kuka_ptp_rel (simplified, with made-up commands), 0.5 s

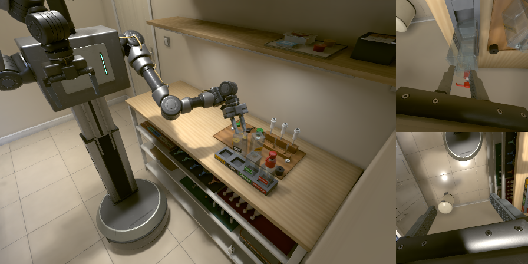R joints 153 13 -121 124 -42 43 -158, 374 -103 510, 0 0 -100, 0 100 0, 110. L joints 50 -6 73 89 -47 -101 -43, 635 456 225, 62 -21 -75, 37 93 5, 31. Torso joints 928. Base. Camera 1085 -205 819, -60 52 -61, 67 74 -2

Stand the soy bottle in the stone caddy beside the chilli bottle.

R: PTP_REL {A1 -0.02, A2 0.10, A3 -0.09, A4 0.04, A5 -0.02, A6 -0.05, A7 -0.11}
L: PTP_REL {A1 -1.65, A2 3.51, A3 -3.12, A4 -9.40, A5 0.94, A6 1.71, A7 -0.06}
L: GRIP(23.8)
